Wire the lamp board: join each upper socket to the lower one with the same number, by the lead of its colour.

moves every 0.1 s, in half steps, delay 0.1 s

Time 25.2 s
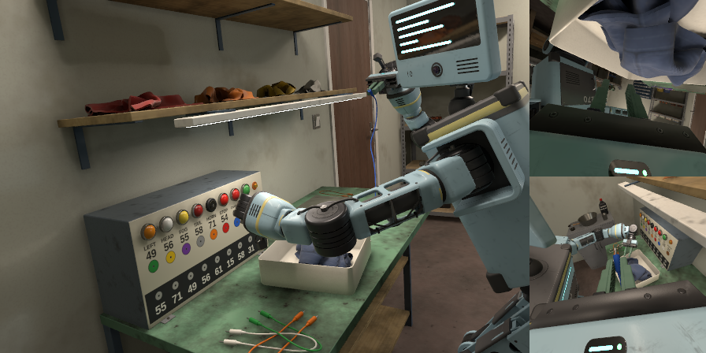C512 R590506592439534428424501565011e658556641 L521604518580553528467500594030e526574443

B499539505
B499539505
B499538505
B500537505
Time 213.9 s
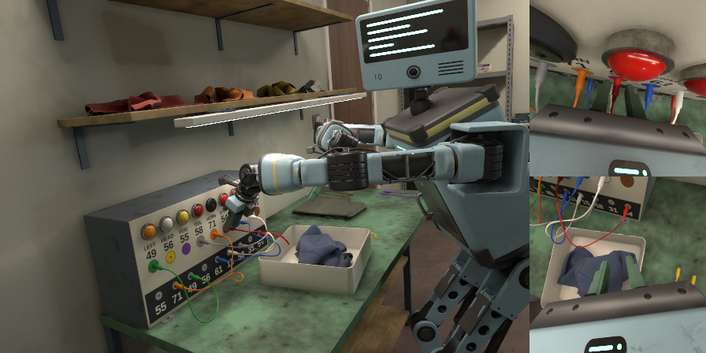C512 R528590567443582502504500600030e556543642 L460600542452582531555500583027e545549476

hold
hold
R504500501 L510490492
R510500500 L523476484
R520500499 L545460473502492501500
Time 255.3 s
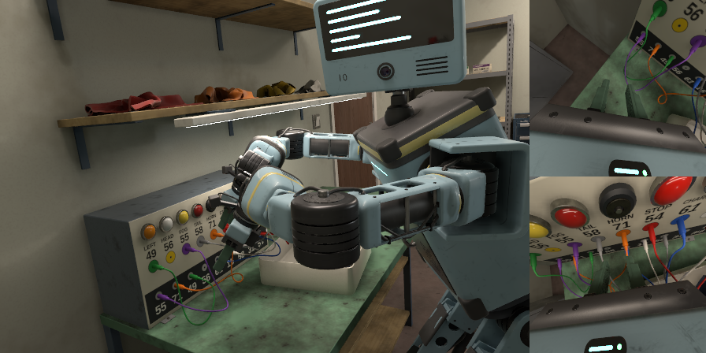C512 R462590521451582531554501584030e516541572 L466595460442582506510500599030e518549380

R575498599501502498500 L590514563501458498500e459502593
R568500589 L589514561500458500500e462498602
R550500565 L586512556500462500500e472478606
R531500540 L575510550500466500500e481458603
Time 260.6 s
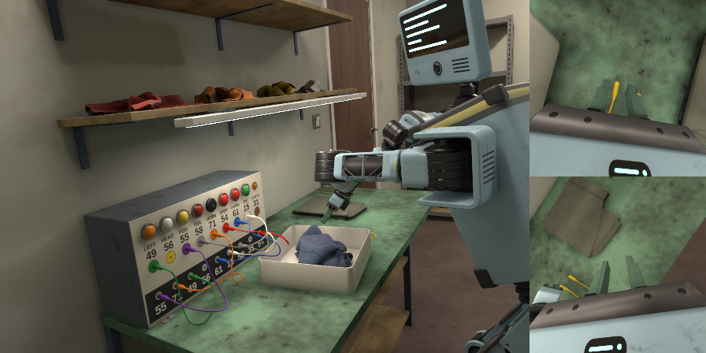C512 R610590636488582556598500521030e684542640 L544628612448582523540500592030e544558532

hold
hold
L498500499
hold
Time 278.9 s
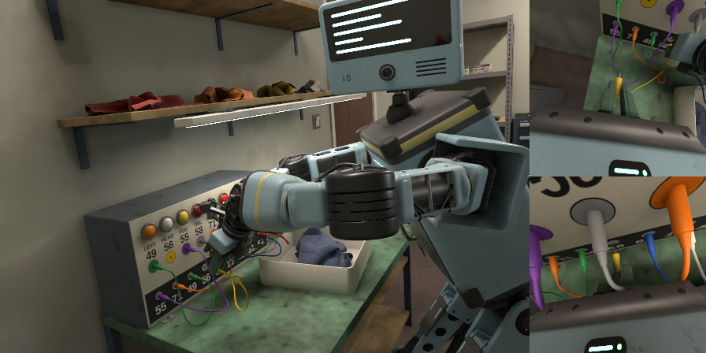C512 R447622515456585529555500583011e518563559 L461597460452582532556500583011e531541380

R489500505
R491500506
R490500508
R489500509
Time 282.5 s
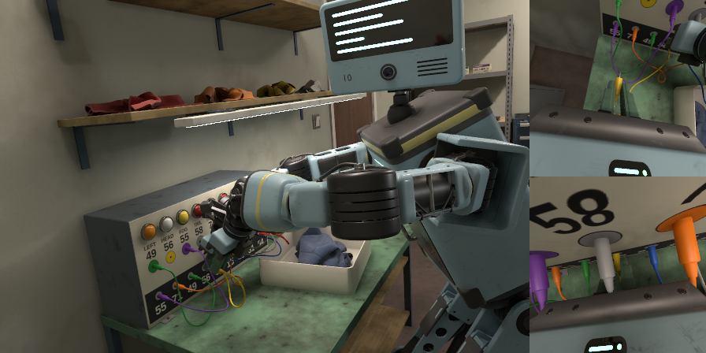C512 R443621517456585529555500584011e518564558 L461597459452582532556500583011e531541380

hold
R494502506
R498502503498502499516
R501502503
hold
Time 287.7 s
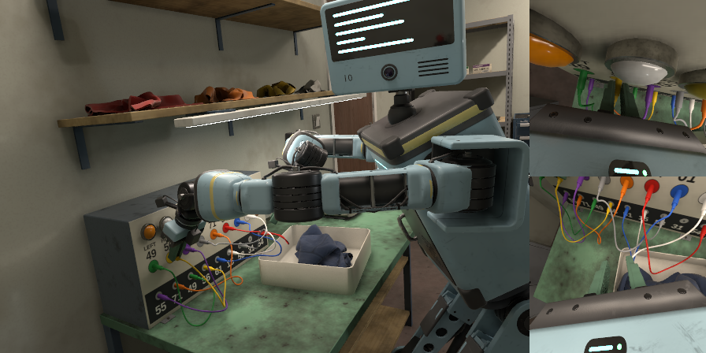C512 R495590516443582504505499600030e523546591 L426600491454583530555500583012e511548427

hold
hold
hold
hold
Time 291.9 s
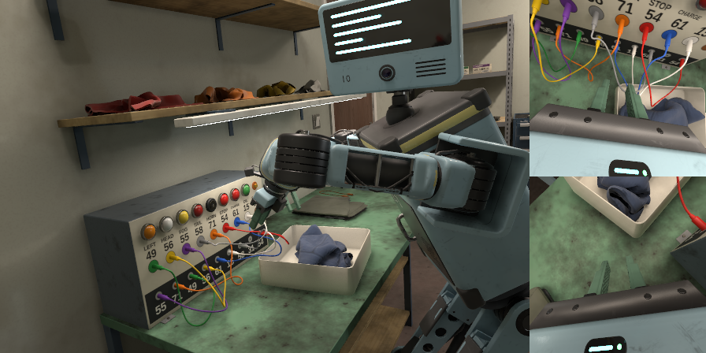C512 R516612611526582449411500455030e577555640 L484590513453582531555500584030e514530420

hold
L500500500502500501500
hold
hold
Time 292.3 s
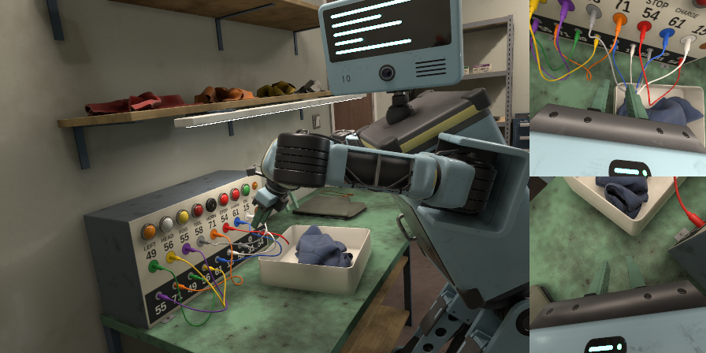C512 R515612612526582449411500454030e576555640 L485590513453582532555500583030e514530420

hold
B499499501
B497497501
B495494501
B494492502
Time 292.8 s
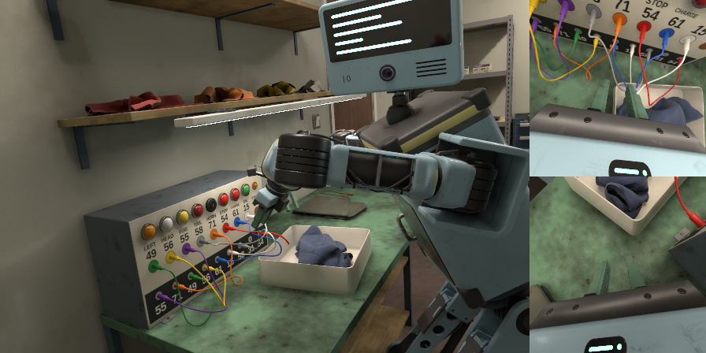C512 R516612612526582449411500454030e577555641 L486590513452582532555499584030e515531420

B492490503
B491488503
B489485503
B487483504
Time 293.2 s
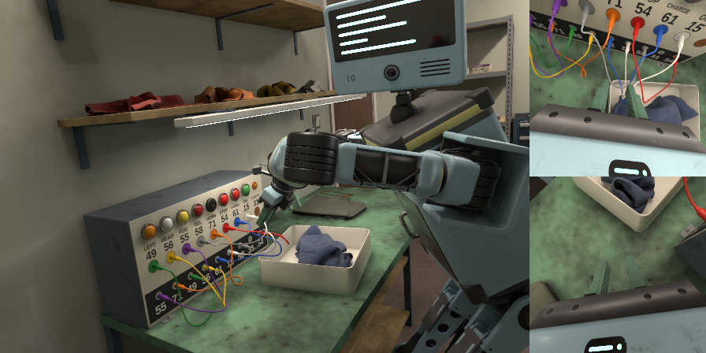C512 R519612616526582450411500454030e580555646 L490590517452582532554499584030e520531425

B485481505
B484479505
B483477506
B481475506
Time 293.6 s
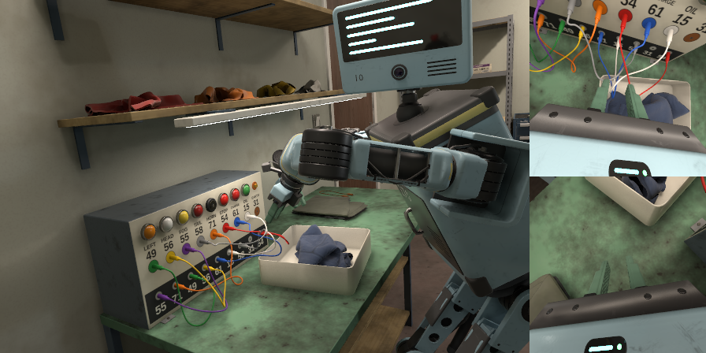C512 R524612624527582450412500452030e585555654 L497590524452582531553499585030e529531432

B479473507
B478471507
B477470507
B476469507
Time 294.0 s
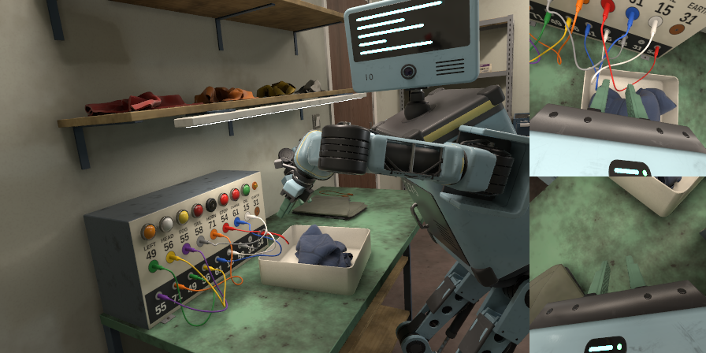C512 R532612634528582450413500450030e592555665 L507590534451582530551499586030e540531442

B475467508
B474465509
B473464509
B472463509
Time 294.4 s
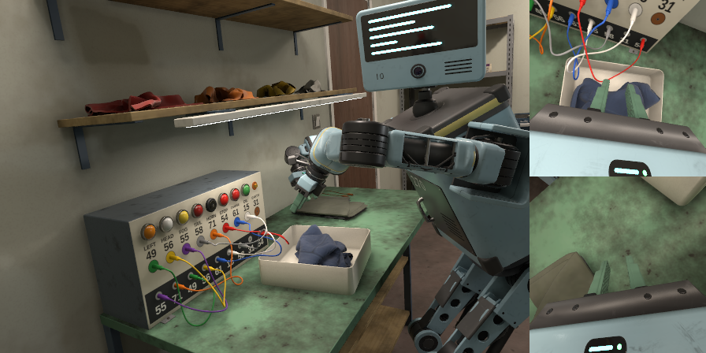C512 R540612646529582451414500448030e599555679 L517590545450582528549499587030e553531454

B471462509
B470462509
B470461510
B470460510
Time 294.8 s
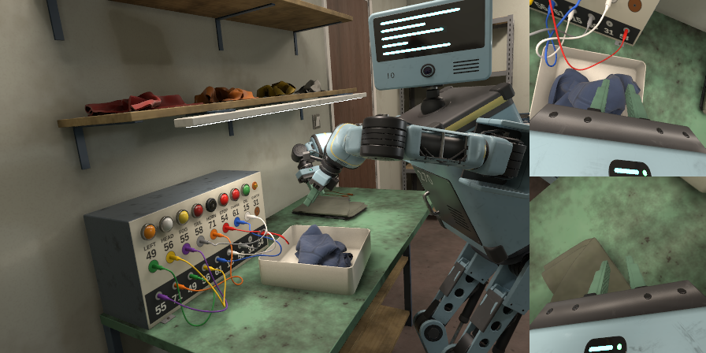C512 R549612658531582452416500446030e606555690 L528590557450582527547499588030e564531465

B470459510
B469459510
B469459510
B469459510
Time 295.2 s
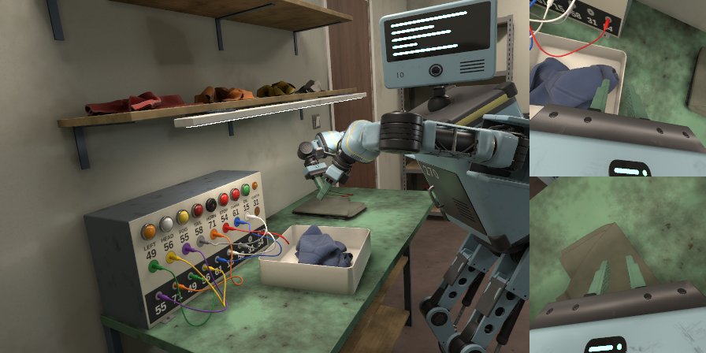C512 R559612675532582453418500443030e616555711 L542590573449582525544499590030e583531484

B468459510
B469459510
B469459510
B470460510
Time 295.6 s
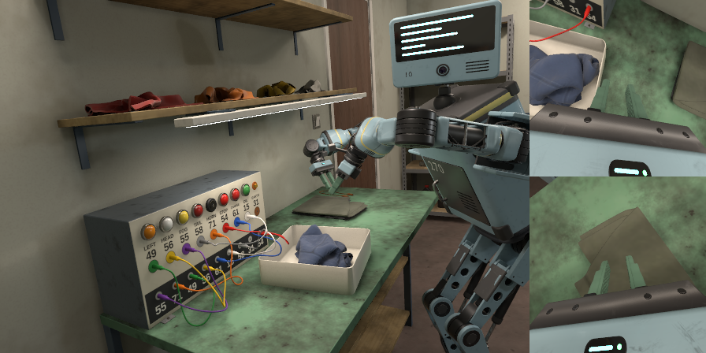C512 R568612690534582454419500441030e624555728 L554590588448582524541499591030e598531500

B470460510
B470461509
B471462509
B472463509
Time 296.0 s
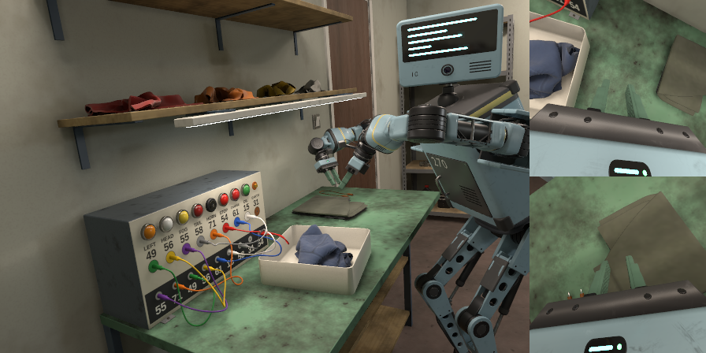C512 R575612703535582455421500439030e629555740 L564590601447582523539499592030e608531512

B473464509
B473465508
B474467508
B476468508
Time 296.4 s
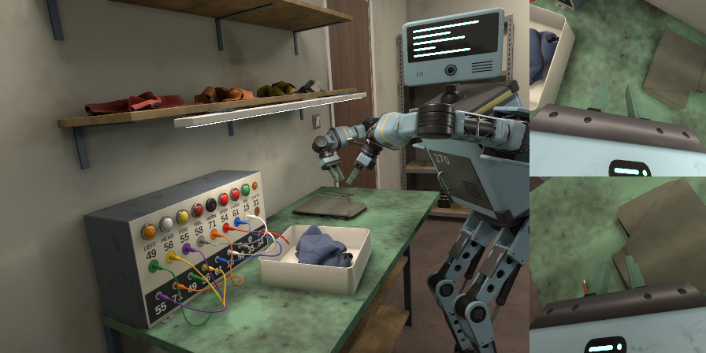C512 R583612718536582456423500437030e637555759 L575590616447582521536499593030e623531531

B477470508
B478471507
B479473506
B481475506
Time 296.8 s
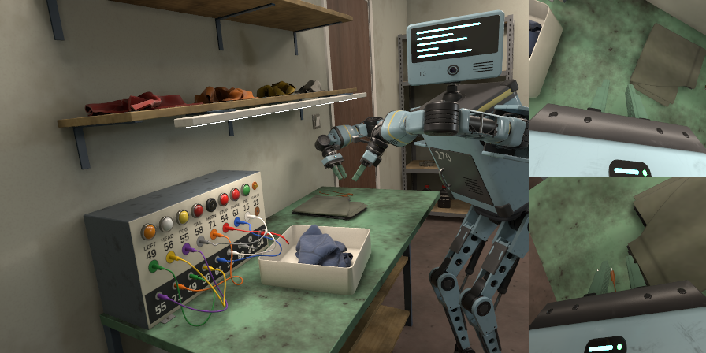C512 R588612728537582457424500435030e640555769 L581590625446582520534499594030e630531540

B483477506
B484479505
B485481505
B487483504
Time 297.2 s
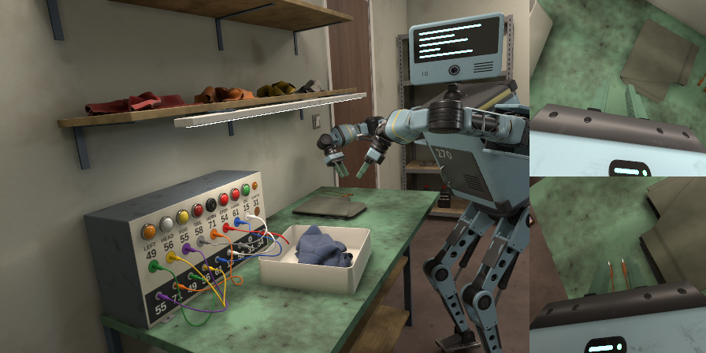C512 R592612738538582457425500434030e644555781 L588590635446582519532499595030e639531552

B489485504
B490487503
B492489503
B494492502
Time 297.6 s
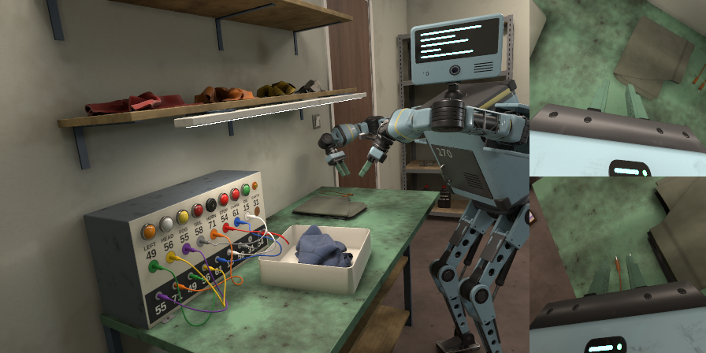C512 R594612744538582458426500433030e646555787 L591590640446582518531499595030e643531558

B495494501
hold
hold
hold
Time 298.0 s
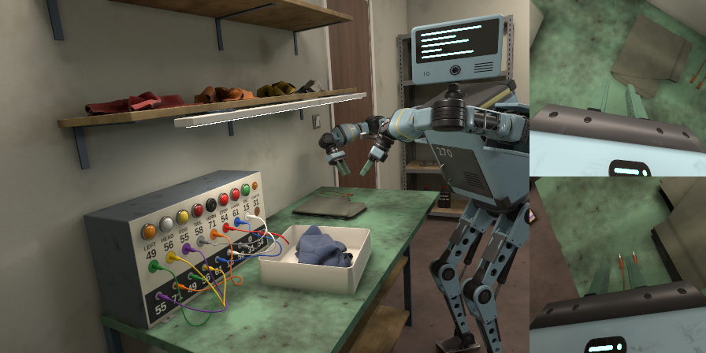C512 R595612745538582458426500433030e647555789 L592590642446582518531499595030e644530560

hold
hold
hold
R491500499
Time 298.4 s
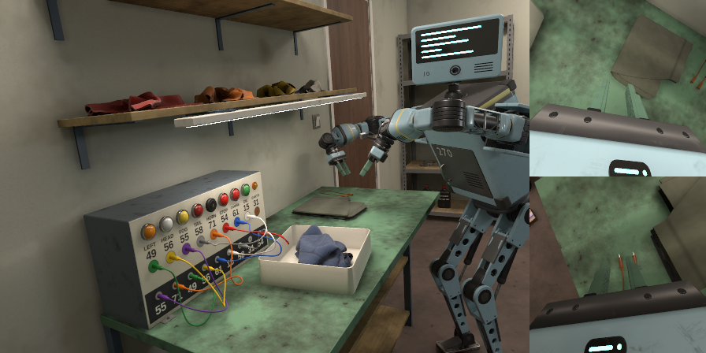C512 R595612745538582458426500433030e647555788 L592590642446582518531499595030e644531560

R479502498
R463510497
R455516496
R462526496
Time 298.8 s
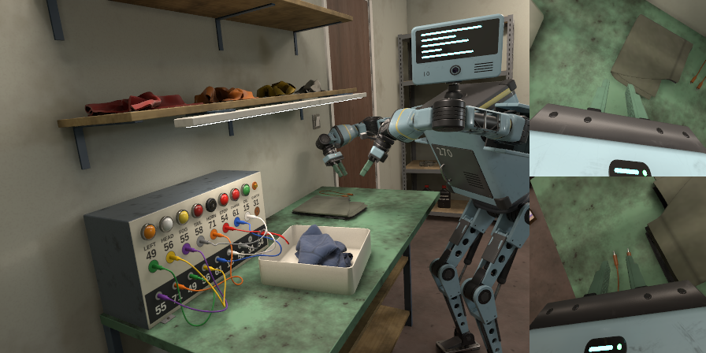C512 R589614745538582458426500433030e643556786 L592590642446582518531499595030e644530560

R475534498
R488538499500500500500
R497534501
R500524500
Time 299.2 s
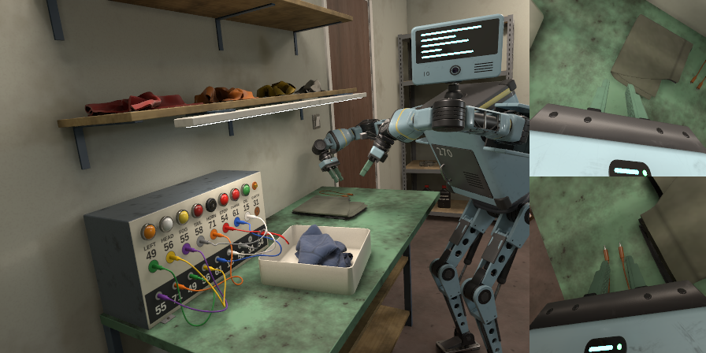C512 R585621744539582458426500433030e637559781 L592590642446582518531499595030e644531560

R500514500
R500506500
hold
hold
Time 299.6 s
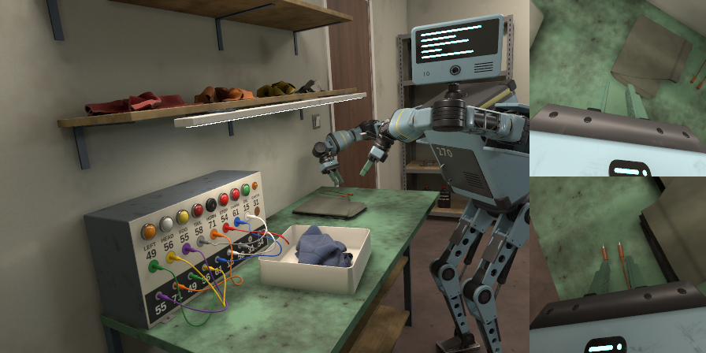C512 R585623744538582458426500433030e637560781 L592590642446582518531499595030e644530560

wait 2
R504502493
R511504483502502501500
R520514475502504501500
R523526470502504504500
R516540477501504503500e507504504
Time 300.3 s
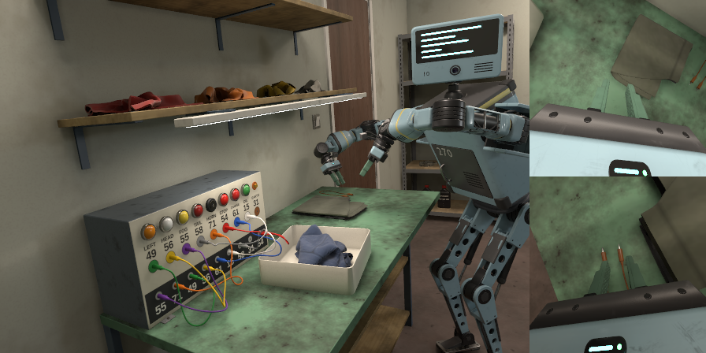C512 R588626740537583458425500434030e639560783 L592590642446582518531499595030e644531560

R508548488e498508496
R503548495
R501544498
R500532500
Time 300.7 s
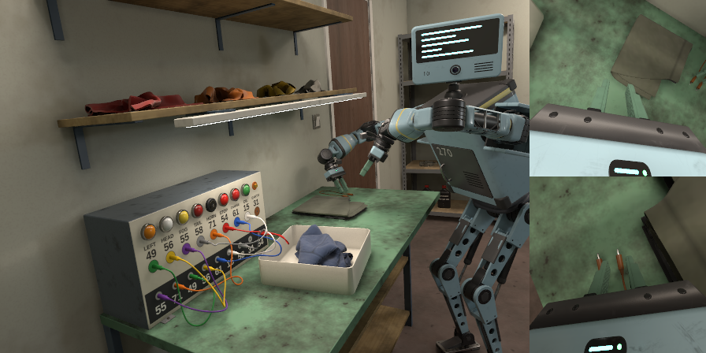C512 R589634738536583458424500435030e639562782 L592590642446582518531499595030e644530560

R500520500
hold
hold
hold
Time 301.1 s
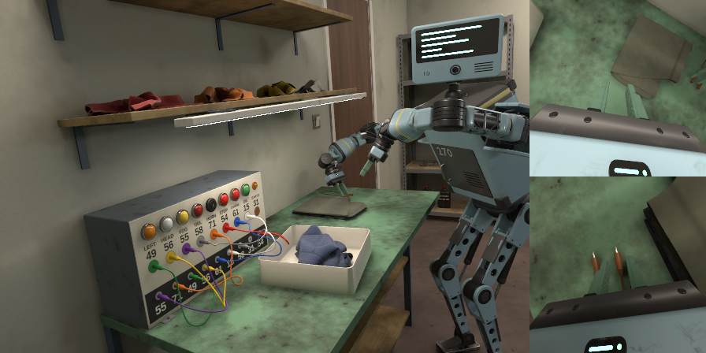C512 R589639738536583458424500435030e638564781 L592590642446582518531499595030e644530560

R500500500500500500470
hold
hold
hold
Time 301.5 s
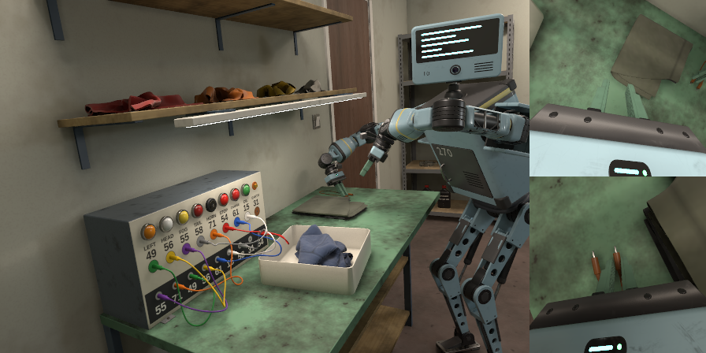C512 R589639738536583458424500435011e638564781 L592590642446582518531499595030e644530560

hold
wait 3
R500490500 L503506492499492494500
R500476500 L507514483496484488500
R500456500 L512526467494470477500
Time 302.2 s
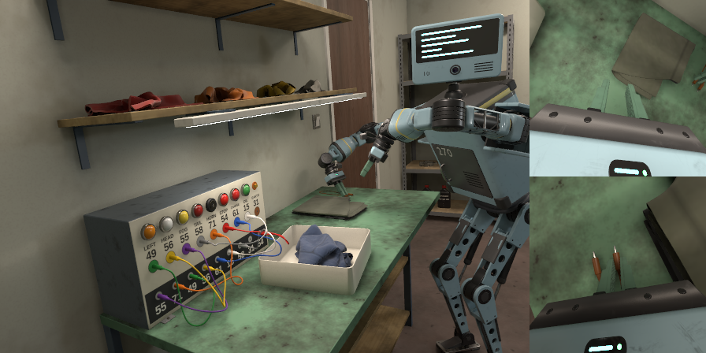C512 R589637738536583458424499435011e638563781 L592591640448584514526499597030e644530560

R500440500 L520536456495454468500
R497426491500506500500 L528542451498444460500
R496420481501512498500e509470511 L534544453503440453500e494516506
R493418461499522497500 L538542458506438451500
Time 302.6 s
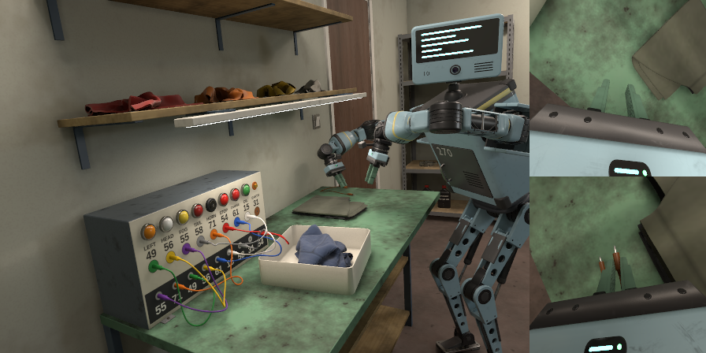C512 R589624736534583457422499437011e640560783 L597599632468595499493499600030e643532562

R486422442495532497500 L538538465511436452500
R479438423493544496500 L534536475518436456500
R476454411492554497500 L531534482522436460500
R473466404492558497500 L527530489529438461500e513540463
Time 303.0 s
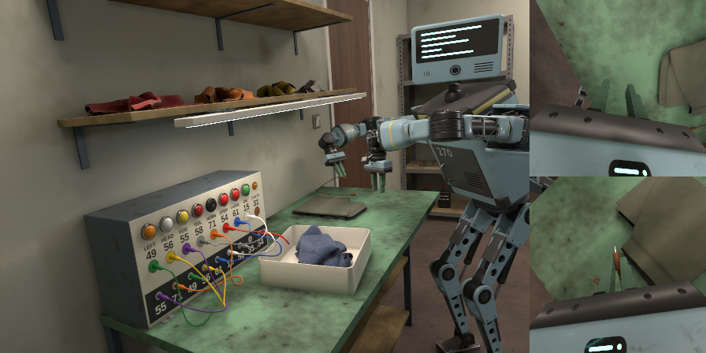C512 R585609723523581447408500461011e641556785 L605607625502600503447499585030e642539559

R469472407491558499500 L521526495532438464500e520542456
R467474410491558499500 L512524501536436469500
R466474412491560499500 L505522503540436474500
R465474416490560500500e485486490 L495518504542438480500
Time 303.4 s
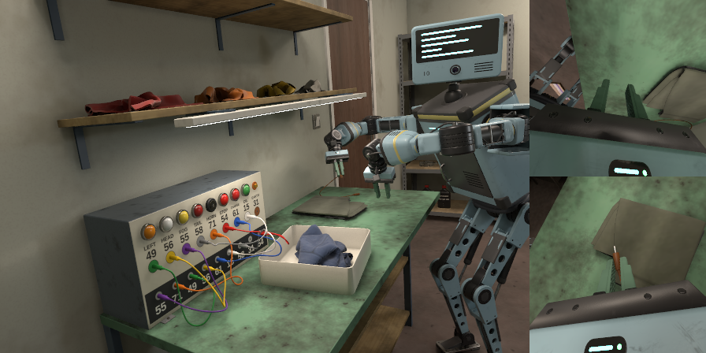C512 R578603701495577437400500508011e640554784 L608613625519591537411500546030e648552547

R466476422492558502500e478480483 L488514504543438486500e548552440
R468478430493554503500 L482510502543442490500e553546444
R470476437493550503500 L475504498541444496500e555542450
R473480443493546503500 L473510494539448500500e555546455
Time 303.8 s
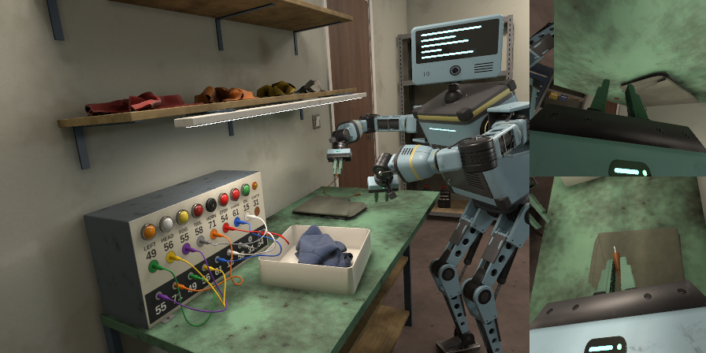C512 R571598685469574440411500546011e634550779 L604615625502572569400500503030e659563535

R476480450493542503500 L469504489538448504500e556542460
R481488463494534501500 L473504489533458505500e546536471
R487488477496524502500 L480498491521472505500e531522482
R492496490 L491502496511484502500
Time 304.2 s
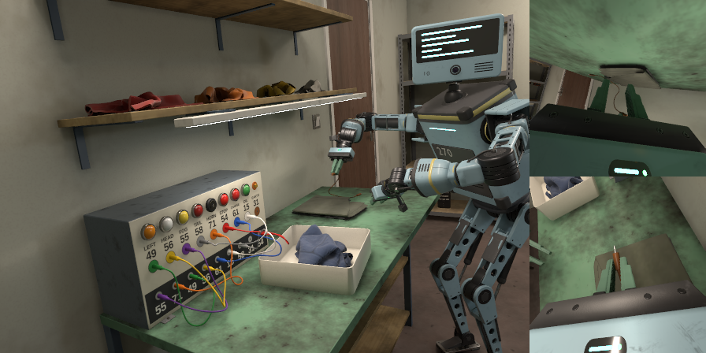C512 R567595677454571447424500565011e629548774 L599615623479556580403500475030e667569530

R497498498499504502500 L496500499
hold
hold
hold
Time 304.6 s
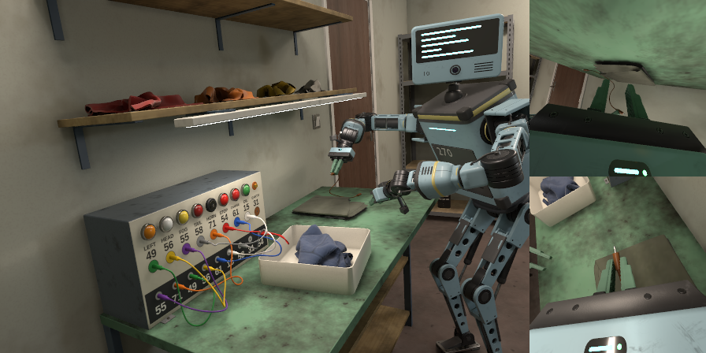C512 R566594677452570448426500568011e628548773 L598616622475553581405500470030e669571529

hold
hold
R501502503501500498500
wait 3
B500501498
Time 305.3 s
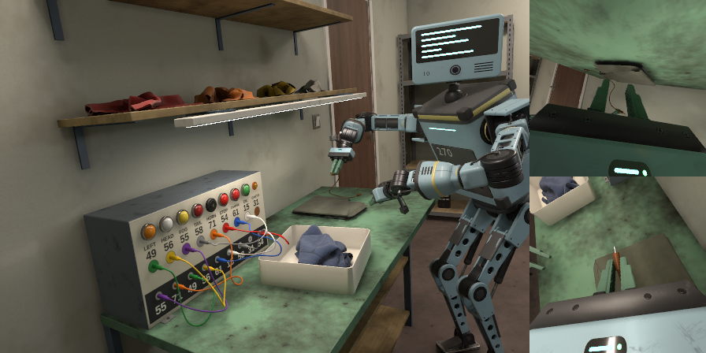C512 R566594677453571448426500568011e628548773 L598616622475553581404500470030e669571529

B499504494
B497508488
B496513482
B495517476
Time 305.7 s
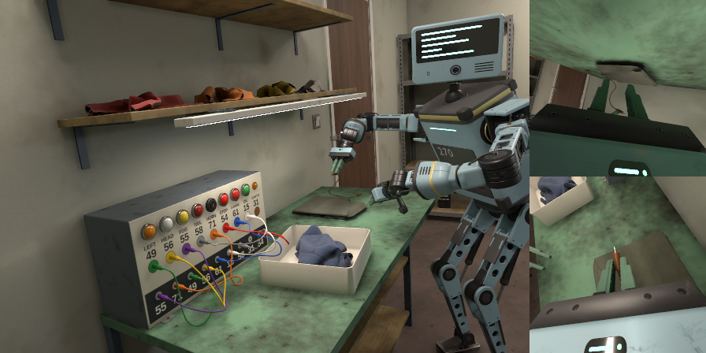C512 R568595679451571449428501570011e631548773 L598616623477553581404500473030e668571528

B493521471
B492524465
B492527460
B491530456
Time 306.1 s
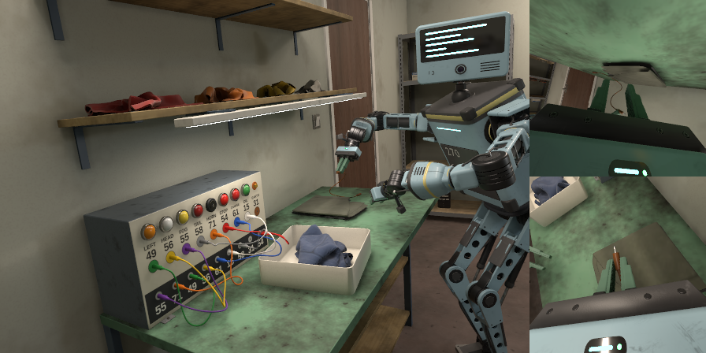C512 R576594685446571455436500577011e651548771 L601615627486553583401500483030e658571524

B490532453
B490535450
R500500500 B490537446
B489538445
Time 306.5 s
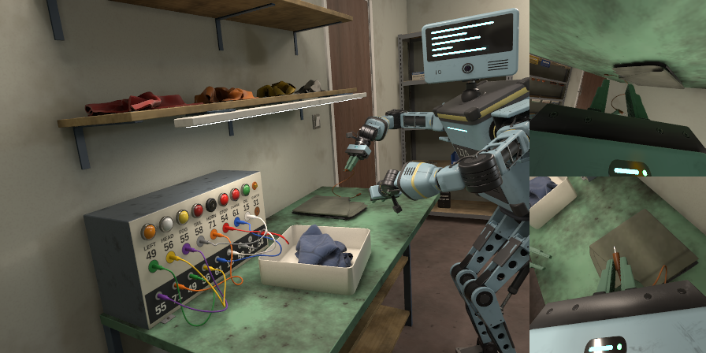C512 R589594692440571463448500586011e675548767 L604615631499553585400500498030e646571521

B489539443
B489539443
B489539443
B489539443
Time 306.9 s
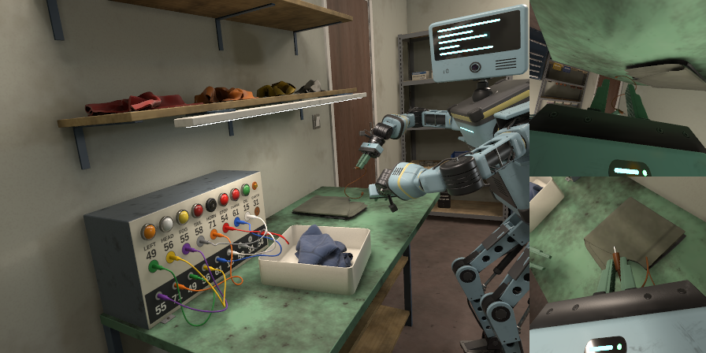C512 R604594698434571474464500593011e702548757 L609616635513553584401500515030e631571520

B489538445
B489536447
B490534450
B491532453
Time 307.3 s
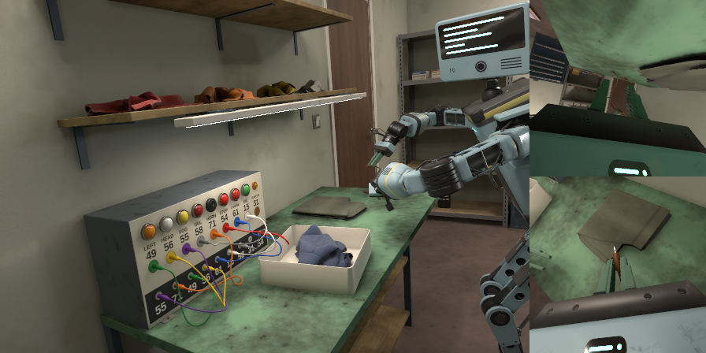C512 R619594701431571485479500598011e725548743 L614615638526553580405500531030e617571521

B491530457
B492527461
B493524465
B494520471
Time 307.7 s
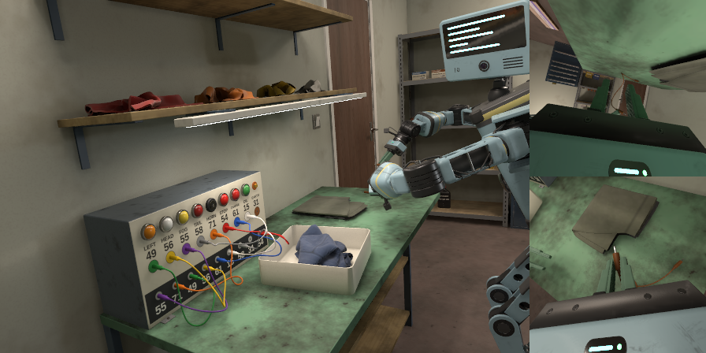C512 R630594702430571493491500600011e740548731 L617615640536553577409500542030e607571523

B494516476
B496512482
B497508488
hold
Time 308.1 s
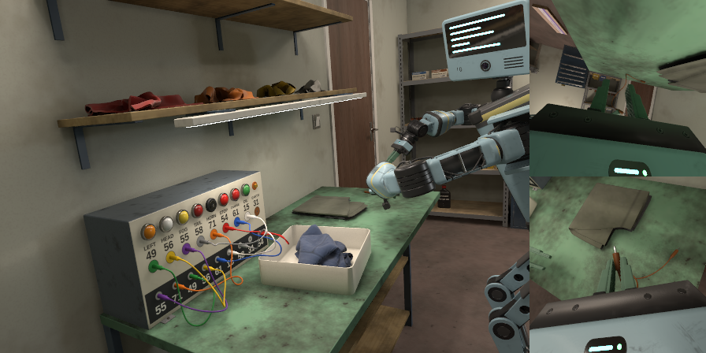C512 R636594701430571497497500600011e748548725 L619615640540553575412500547030e602571524

hold
hold
hold
hold
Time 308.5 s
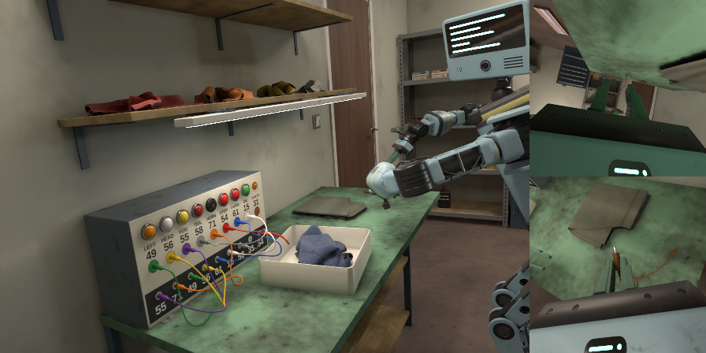C512 R636595702430571497497500600011e748548724 L619616641540553574412500547030e602571524

R500486500 L497500498
R498468499 L495500497500502500500
R495446489501498503500 L491502492500506500500
R488434475499494504500 L486502488500510500500
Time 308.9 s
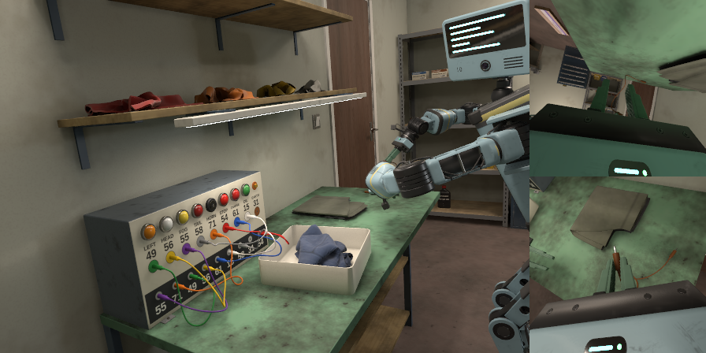C512 R635588701429570497496500600011e748546724 L618616640542553574413500549030e602571524

R472438449499490509500 L481502485500512500500
R458452426500486514500e460484495 L476502482500514500500
R447464406499482519500e445490492 L471506478500516500500
R444464394495480521500e437494489 L466506475501518498500
